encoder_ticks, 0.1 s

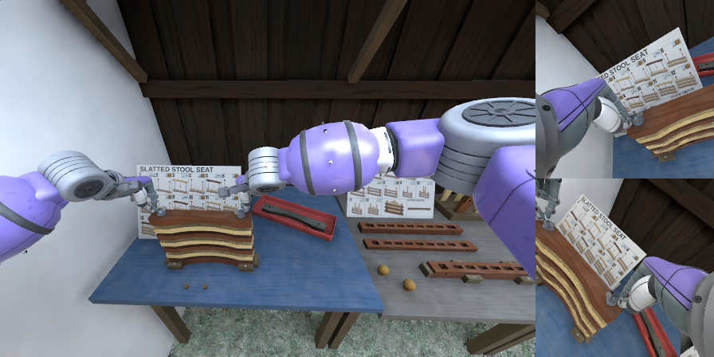R joints 111 16 -109 100 56 -54 79, 489 82 1098, 7 7 -99, 92 38 9, 0, tips 15 39 124, 16 52 126, 6 45 63, -10 43 56. L joints 46 71 -33 113 50 -70 47, 476 350 1097, 9 -2 -100, -98 -19 -9, 0, tips 16 -40 124, 17 -54 125, 7 -45 63, -10 -42 56. Torso joints 534. Base. Head 2 33. Camera 99 2 1450, 84 3 -54, 4 -100 0
3310,2233,807,3190,2683,1428,2952,0,15,39,124,16,52,126,6,45,63,-10,43,56,2574,2851,1678,3337,2618,1248,2584,0,16,-40,124,17,-54,125,7,-45,63,-10,-42,56,534,0,0,2048,2071,2424

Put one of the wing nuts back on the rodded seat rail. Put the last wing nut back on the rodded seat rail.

3313,2167,814,3189,2670,1240,3180,0,17,48,121,19,43,123,6,45,63,-10,42,56,2575,2874,1684,3251,2825,1379,2264,0,16,-48,121,18,-46,122,7,-45,63,-10,-42,56,533,0,0,2048,2071,2424
